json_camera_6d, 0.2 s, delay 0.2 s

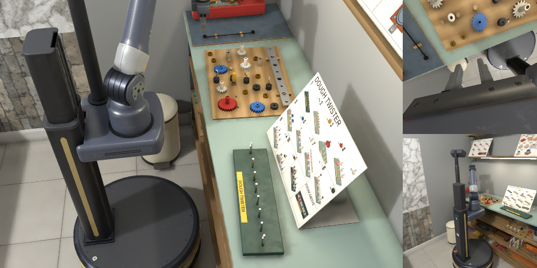R 8 -441 1803, 2 71 70, 2 70 -71, 34. Base. Camera 1162, -2 -70 -71
{"arm": {"position": [0.008, -0.441, 1.803], "rotation": [1.000, -0.031, -0.002, 0.021, 0.703, -0.711], "gripper": 0.034}, "base": [0.000, 0.000, 0.000]}

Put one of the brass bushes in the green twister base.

{"arm": {"position": [0.034, -0.423, 1.898], "rotation": [0.999, -0.039, 0.003, 0.029, 0.705, -0.709], "gripper": 0.034}, "base": [0.000, 0.000, 0.000]}
